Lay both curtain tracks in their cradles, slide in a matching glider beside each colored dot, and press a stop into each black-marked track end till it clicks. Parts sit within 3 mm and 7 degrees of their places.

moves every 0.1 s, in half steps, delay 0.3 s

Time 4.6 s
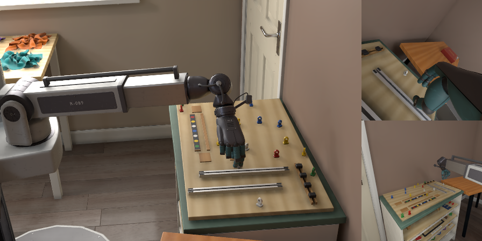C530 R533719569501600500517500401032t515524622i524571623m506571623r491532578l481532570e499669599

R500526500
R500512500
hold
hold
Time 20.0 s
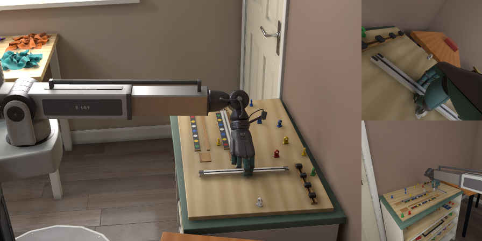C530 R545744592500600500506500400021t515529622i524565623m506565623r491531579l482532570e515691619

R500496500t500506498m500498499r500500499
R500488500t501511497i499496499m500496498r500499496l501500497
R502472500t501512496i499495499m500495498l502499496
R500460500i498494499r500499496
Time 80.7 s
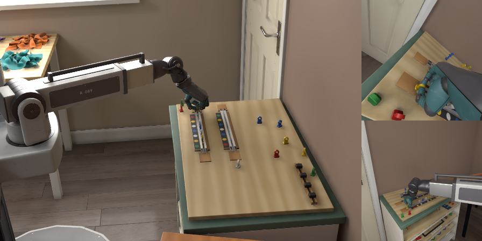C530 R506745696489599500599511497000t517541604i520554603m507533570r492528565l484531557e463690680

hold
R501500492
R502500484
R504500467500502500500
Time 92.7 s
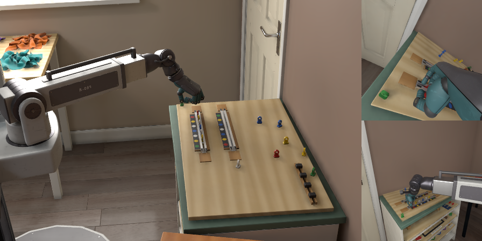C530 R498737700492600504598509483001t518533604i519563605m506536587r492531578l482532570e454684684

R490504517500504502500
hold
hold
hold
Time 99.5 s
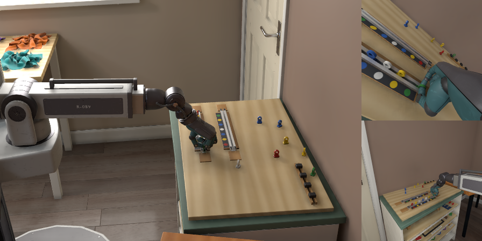C530 R510745627491600499600509497000t517541604i520554603m507533570r492529564l483531557e462690623

R500502516500502500500
hold
R502502502
hold
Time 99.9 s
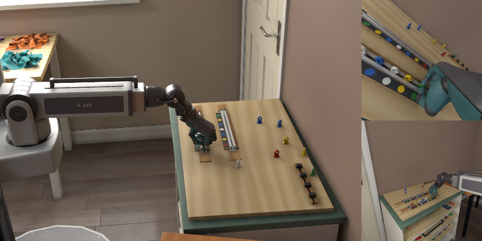C530 R510745632490600499599510495000t517541604i520554603m507533570r492529564l483531557e462690628

hold
Rt504517488i504485488
Rt500499500i500499500r500500501
Ri500501500r500500501
Rt500499500r500500499
Rt500499500i500502500r500500499
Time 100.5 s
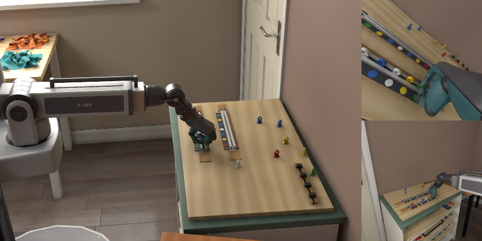C530 R510745633490600499599510494000t517541604i520554603m507533570r492529565l483531557e462690629

Rt500499501
Rt499495500i499506502m500500501r500500501
Rt501494501i499507502m499501508r499500503l499501504
Rm499502509l500500508
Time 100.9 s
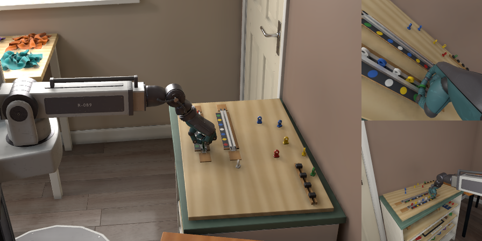C530 R510745633490600499599510494000t517539604i520556603m507533570r493529565l483531557e462690629

Rt501498499m499502509r499502508l500499508
Rt500500499m500501504l500501508
Rm500501503r500502506l500501505
R502494500m500501503r500501503l500502504
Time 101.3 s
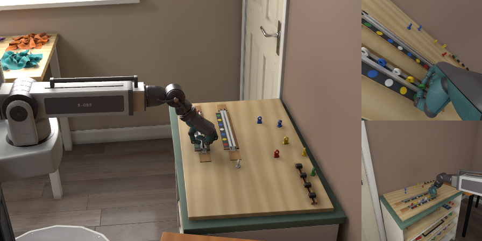C530 R510745633490600499599510494000t517533605i519563605m506534578r492529569l482531562e462690629

R502482500m500501503r500500502
R502474498m500501503l500501502
R505472493500502500500m500501503r500500501
R518476480500508500500l500500501
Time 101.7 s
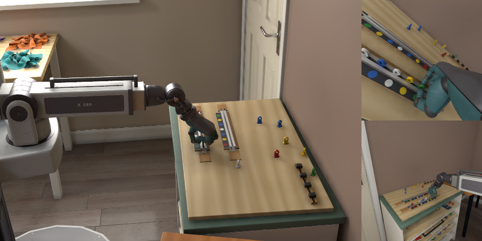C530 R510744633490600499599510494001t517533604i519563605m506535582r492531577l482532568e462690629

R533482459500512500500m500501502l500500501
R549488441500518500500m500500502
R561492426500524498500
R568498419500526498500
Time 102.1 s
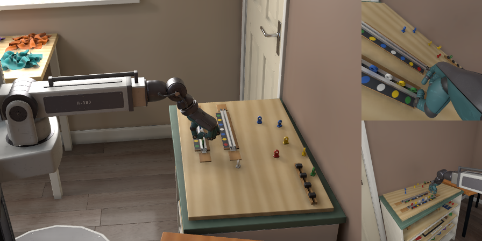C530 R512738630491600500599509490001t517533604i519563605m506536585r492531578l482533570e464685627

R570502416500526498500
R565504421500524498500
R556506432499522496500
R542508448499518496500
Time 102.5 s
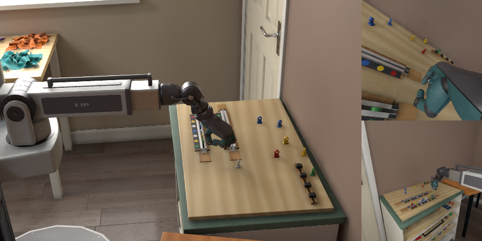C530 R526737613491600502596509473001t517533604i519563605m506536587r492531578l482532570e476684618

R528508466500510498500
R514504484498504500500
R505502495498502500500
hold
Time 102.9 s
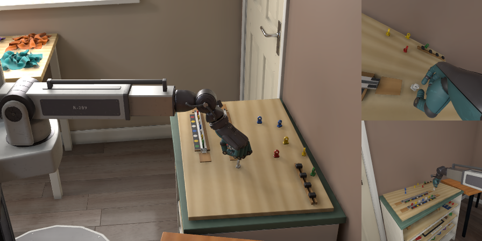C530 R537738600493600504591508459001t517534604i519563605m506536587r492531578l482532570e488685609

hold
hold
R502506502500502500500
R503514506
R503522508500504500500
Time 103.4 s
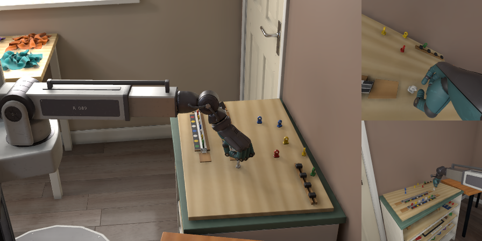C530 R538738599493600503590508458001t517533604i519563605m506536587r492531578l482532570e490685608

R503528508t500501500i500498499
R503526506t500505500i500495499
R502520504
Ri500495499
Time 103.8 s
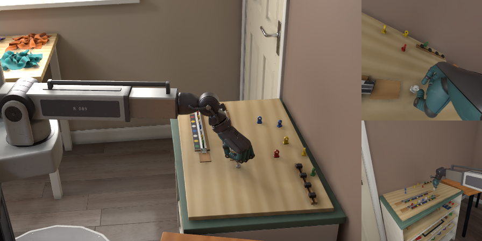C530 R538741600493600503590508456001t517533604i519563605m506536587r492531578l482532570e490688609

R500502500i501495499
Rt500501500i501495499
Rt500502500
Rt500500499i500499499
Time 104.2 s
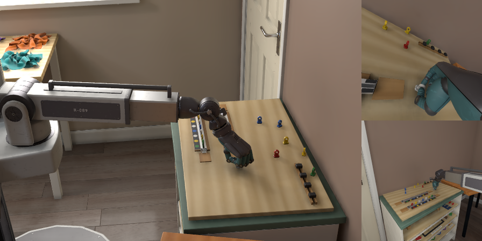C530 R538746600493600503589507456000t517538604i519558604m506536587r492531578l482532570e491691610

Rt502511492i502489492m500499498r500499498l501500499
Rt504522482i505480481m500498496r500499496l501499496
Rt505528474i507476473m500498496l502499496
R502498500m500498496r500499496l502499496
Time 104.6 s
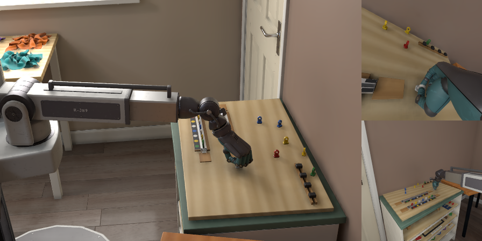C530 R538746600493600503589507456000t517539604i520554603m506536587r492531578l482532570e490691610

R500488500t505529473i507475472m500498496r500499496l501500496
R500476500m500498496r500499496l501499496
R501462506500498500500m500499496r500499496l501499496
R500456514500490500500m500499496r500499496l501500496
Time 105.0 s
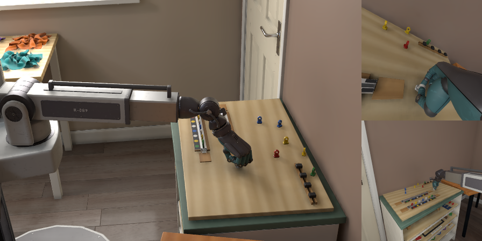C530 R538745600493600503589507456000t517540603i520553603m506534583r492530574l483531566e490691609

R498462533500476500500m500499496r500499496l500500497
R498476551500464500500m500499496r500499496l500500498
R498492561500458500500t506528473m500500496r500500496l500500498
R498508561500456500500
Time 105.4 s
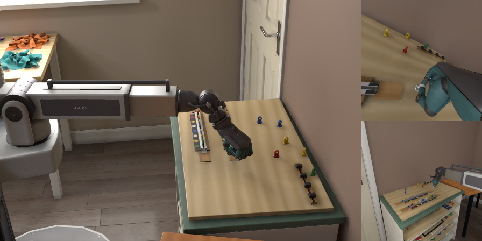C530 R538738602493600503591507459000t517541603i520554603m507532578r492529570l484530560e490685610

R498526547500466500500
R500536528500480500500m500501498r500500497
R500536512502490500500
R501528504
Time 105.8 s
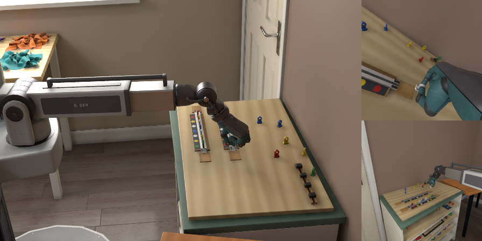C530 R537735614493600500599507488000t517541603i520554603m507532573r492528566l483531557e488683614

R500516500
hold
hold
hold
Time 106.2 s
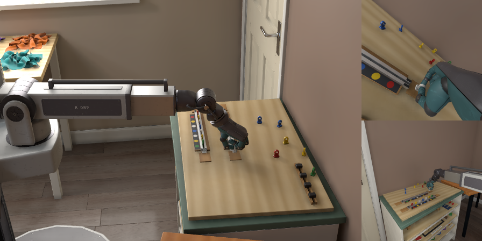C530 R537742618493600500600507498000t517541603i520554603m507533571r492528565l483531556e488689616

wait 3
R502506504500500502500
R503510508502500504500
R502510514502500504500
R501506520
R500504528
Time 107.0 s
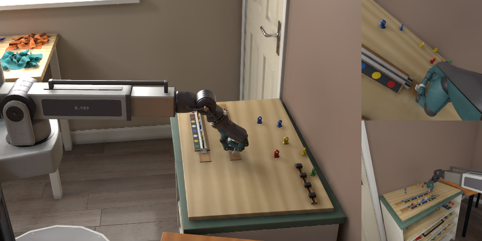C530 R537744618492600500600508498000t517541603i520554603m507533571r492528565l483531556e488690616

R498502534
R500502530
R501502522
R500502514
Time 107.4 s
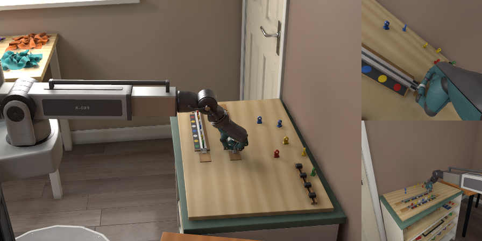C530 R537745623491600501600509498000t517541603i520554603m507533571r492528565l483531556e489691619

hold
hold
hold
R501502506
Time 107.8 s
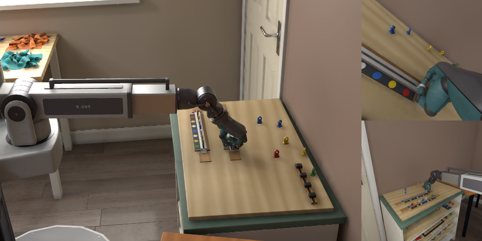C530 R537745628491600501600509498000t517541603i520554603m507533571r492528565l483531556e489691623

R500502518
R500502534
R498502549
R498502565500502502500
R497502575
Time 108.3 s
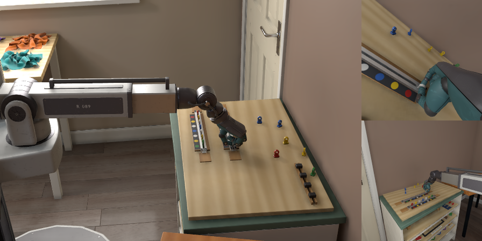C530 R536745630491600501600509498000t517541603i520554603m507533571r492528565l483531556e489691625

R498502577500502500500
R498502577
R497502569
R499502559
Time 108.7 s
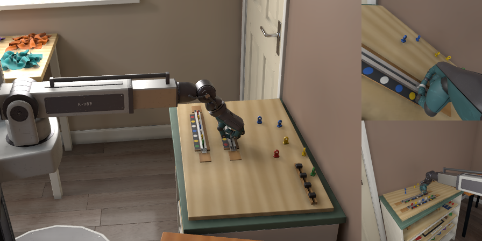C530 R536745643490600501599510497000t517541603i520554603m507533571r492528565l483531556e488690636

R499502540
R501502522502502500500
R501502510
hold
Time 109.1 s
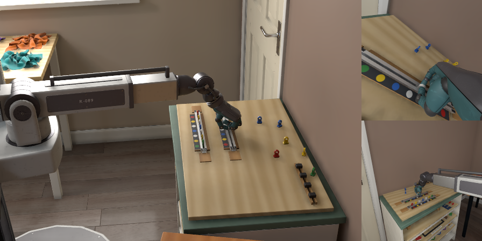C530 R535745658491600501599509496000t517541603i520554603m507533571r492528565l483531556e488691649

hold
hold
Rt503516488i504484487m500500499r500500499
Rt500501500i500501500m500500501r500500501
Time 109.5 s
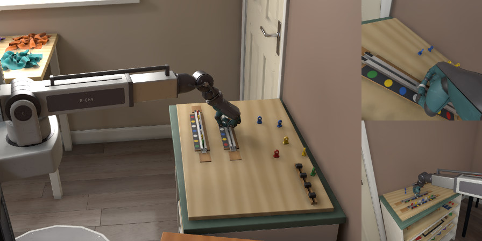C530 R535745661491600502599509495000t517541603i520554603m507533571r492528565l483531556e488691652

Rt500499500i500501500m500500501r499500500
Ri500501500m500500501r500500499
R502502500t500498500i500501500m500500499r500500499
Ri500502501m500500499
Rt500495501i499506501m500500501r500500501
Rt500493501i499507502m500501508r499501505l499500505
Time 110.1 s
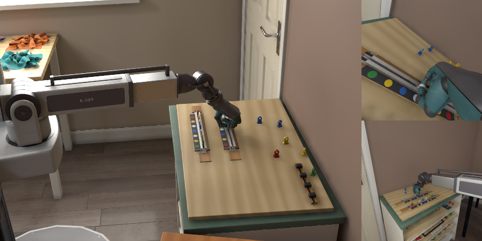C530 R535745661491600502599509495000t517539604i520555603m507533572r492528565l483531556e488691651

Rt500495500i499505501m500502509r499501506l500499507
Rt500498500l499501509
R500494500t500501500m500502505r500501503l500501505
R500484500r500501503
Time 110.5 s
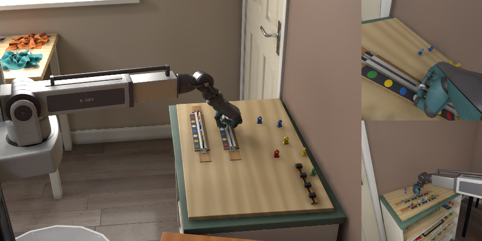C530 R535745661491600502599509495000t517533604i519561605m507533576r492529568l483531559e488691652

R502476500500498500500m500501503r500501503l500501502
R504472499500494500500m499501503r500501503l500501502
R506472503500484500500r500501503l500501502
R509476511498468500500m500501503l500501505
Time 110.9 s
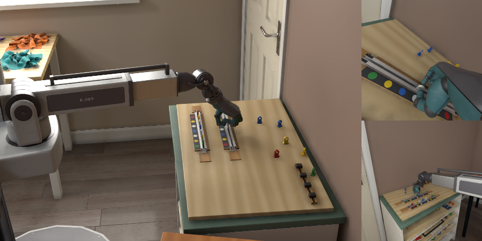C530 R535743662491600502599509496001t517533604i519563605m507535582r492530574l482531565e487689652

R514482516498452500500
R521490522500438500500l500500502
R523494523502430500500m500500501l500500501
R523496523502428498500
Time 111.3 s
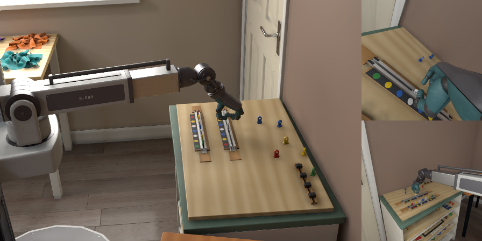C530 R536737663491600499599509514001t517534604i519563605m506536585r492531577l482532569e489684650

R523498525500428498500
R521502524500428500500
R521504524502428500500
R523506523502430500500
